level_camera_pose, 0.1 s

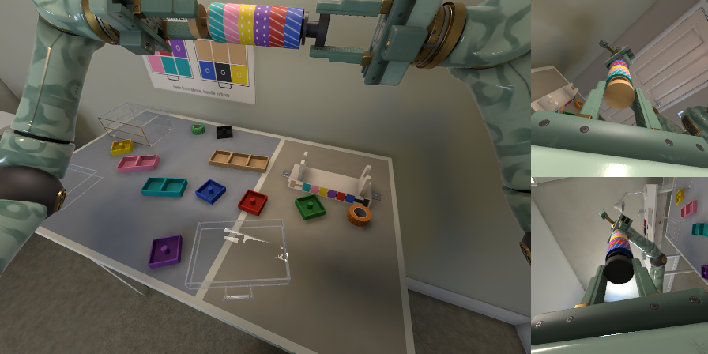R 76 51 332, -99 -3 17, -1 100 9, 38. L -99 44 370, 99 0 -16, -13 -59 -79, 42. Base. Head 8 45. Camera 390, 0 70 71, 100 0 0
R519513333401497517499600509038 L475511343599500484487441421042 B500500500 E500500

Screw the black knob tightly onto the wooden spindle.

R519513333401498517504593536030 L475511343599500484490422439039
